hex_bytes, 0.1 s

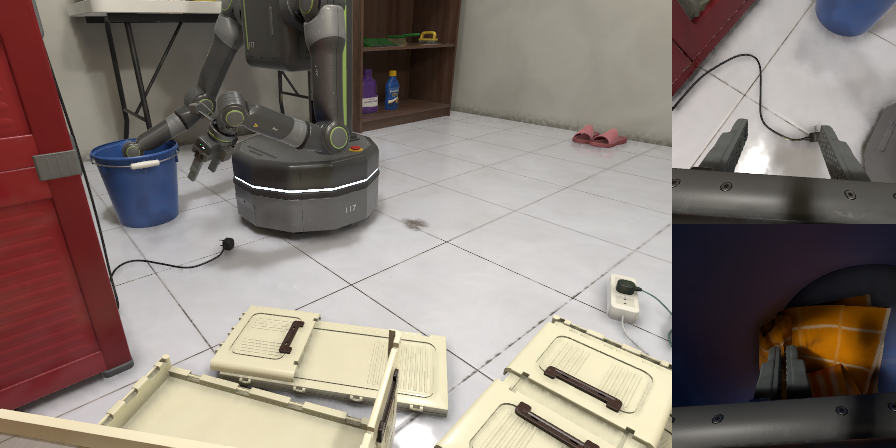R -636 577 1442, 36 93 3, -89 35 -30, 5. L -358 344 1079, -53 81 24, 41 0 91, 70. Camera 634, 0 42 91, 100 1 0

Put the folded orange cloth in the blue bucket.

800800800800800800B448008008008008008005DB
